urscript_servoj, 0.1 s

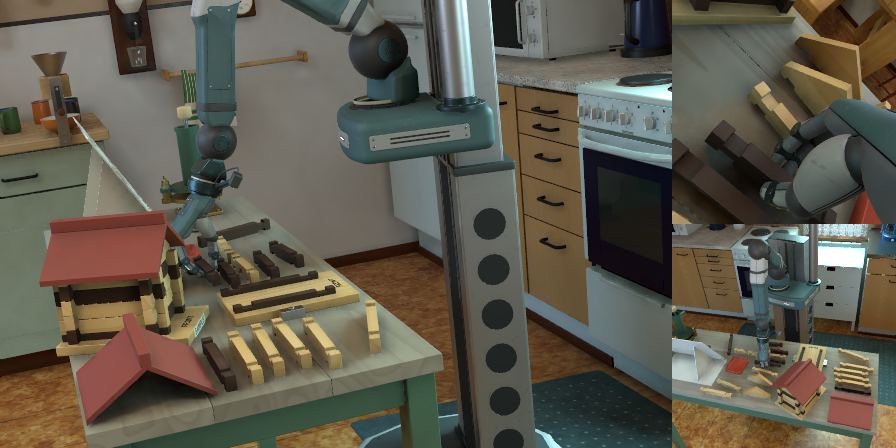R joints -17 42 130 -15 2, 450 131 27, -25 -5 -97, 93 26 -26, 12, tips 15 34 124, 24 61 125, 7 61 125. Torso joints 657. Base. Camera 281 2006 550, -4 -97 -24, -99 7 -11
servoj([-0.2909, 0.7386, 2.2637, -0.2596, 0.0264])
rq_move(223)
set_thumb([0.015, 0.034, 0.124])
set_index([0.024, 0.061, 0.125])
set_middle([0.007, 0.061, 0.125])
set_torso([0.657])
set_base([0.000, 0.000, 0.0000])

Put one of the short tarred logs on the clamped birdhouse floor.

servoj([-0.3568, 0.6291, 2.3018, -0.2054, 0.0310])
rq_move(255)
set_thumb([0.016, 0.043, 0.121])
set_index([0.023, 0.057, 0.124])
set_middle([0.006, 0.057, 0.123])
